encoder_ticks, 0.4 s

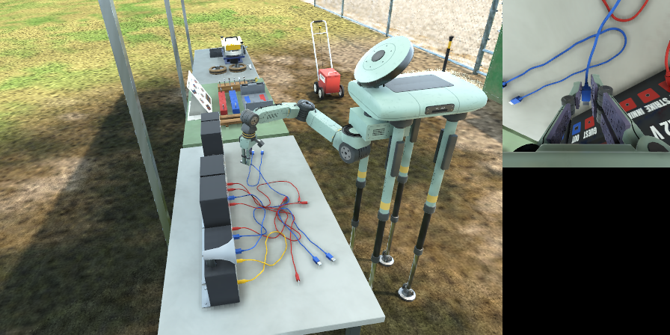R joints 67 104 -78 99 99 -97 71, 730 -152 914, 11 -8 -99, 61 79 0, 15. Torso joints 572. Base. Camera 831 1345 1808, -7 -85 -53, -99 12 -7
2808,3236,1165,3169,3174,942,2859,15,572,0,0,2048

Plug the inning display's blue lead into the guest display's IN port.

2808,3202,1173,3114,3154,955,2523,0,573,0,0,2048
